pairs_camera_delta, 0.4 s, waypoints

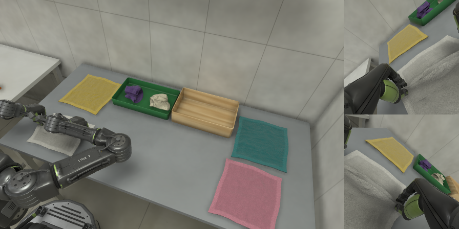R -464 92 1145, -4 67 75, 32 -70 64, 2, tips 16 30 124, 21 47 125, 6 47 125, -13 47 122, -28 50 109. L -664 36 1186, -3 67 74, -32 70 -64, 3, tips 15 -33 125, 21 -51 126, 5 -50 126, -13 -47 122, -28 -49 110. Base. Camera 972, 3 -67 -74

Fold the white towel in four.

R: position x=+1 y=-30 z=-39 rotation rx=-2.1 ry=-0.4 rz=+0.3 grip=-2 thumb thumb_x=+3 thumb_y=+34 thumb_z=-14 index index_x=-3 index_y=-18 index_z=-9 middle middle_x=-1 middle_y=-9 middle_z=-5 little little_x=+0 little_y=+0 little_z=+0 | L: position x=+1 y=-30 z=-38 rotation rx=-2.1 ry=-0.7 rz=+0.5 grip=-3 thumb thumb_x=+4 thumb_y=-37 thumb_z=-17 index index_x=-3 index_y=+21 index_z=-10 middle middle_x=+0 middle_y=+10 middle_z=-5 ring ring_x=+0 ring_y=+0 ring_z=+0 little little_x=+0 little_y=-1 little_z=+0 | base forward=+0 left=+0 turn_left=+0.0
